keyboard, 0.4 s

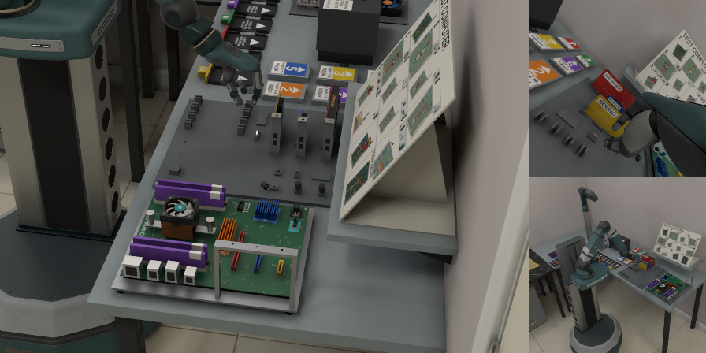R -18 946 1524, 12 99 -11, 97 -14 -20, 6, tips 15 32 124, 15 62 125, 7 43 74. Base. Camera 1040, 1 60 80, 100 -2 0

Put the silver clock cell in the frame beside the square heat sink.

> d22 f50 s4 x4 thumb 0 1 0 index 1 -1 0
